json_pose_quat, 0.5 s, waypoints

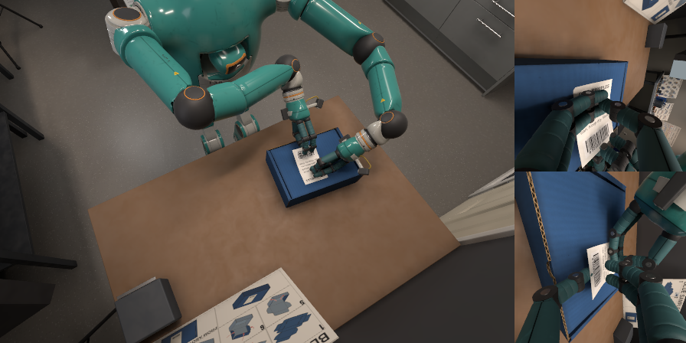R 512 89 106, 76 -8 -64, 64 -7 76, 17, tips 0 -19 145, 12 15 146, -12 15 146. L 587 83 92, -9 -76 -64, -8 -64 77, 0, tips 0 7 140, 12 2 143, -12 3 144. Base. Camera 780 -229 808, -35 20 -92, 46 89 1
{"right": {"position": [0.512, 0.089, 0.106], "rotation": [0.312, 0.674, 0.606, 0.283], "gripper": 0.017, "thumb": [0.000, -0.019, 0.145], "index": [0.012, 0.015, 0.146], "middle": [-0.012, 0.015, 0.146]}, "left": {"position": [0.587, 0.083, 0.092], "rotation": [0.422, 0.905, -0.056, -0.022], "gripper": 0.000, "thumb": [0.000, 0.007, 0.140], "index": [0.012, 0.002, 0.143], "middle": [-0.012, 0.003, 0.144]}, "base": [0.000, 0.000, 0.000]}

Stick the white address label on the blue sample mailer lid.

{"right": {"position": [0.482, 0.092, 0.107], "rotation": [0.311, 0.674, 0.608, 0.282], "gripper": 0.015, "thumb": [0.000, -0.017, 0.145]}, "left": {"position": [0.585, 0.083, 0.078], "rotation": [0.420, 0.905, -0.055, -0.027], "gripper": 0.002, "thumb": [0.000, 0.009, 0.141], "index": [0.012, -0.009, 0.148], "middle": [-0.012, -0.008, 0.148]}}
